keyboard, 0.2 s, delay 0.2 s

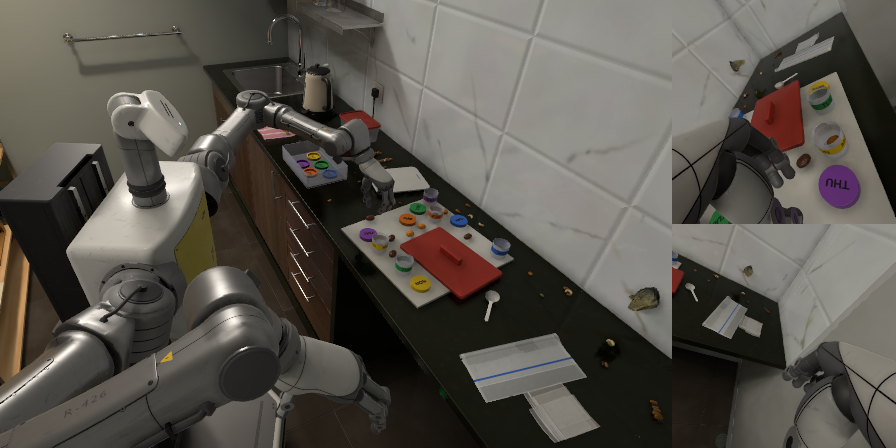R 11 539 297, 0 100 0, 100 0 0, 104, tips 9 -10 133, 25 112 135, 6 113 135, -11 113 131. L 153 764 1075, 0 100 -1, -82 1 57, 30, tips 15 -28 134, 26 -74 136, 7 -74 136, -11 -43 71. Base. Camera 855, 2 61 79, 100 -4 0

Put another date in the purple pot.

L> a1 f6 w7
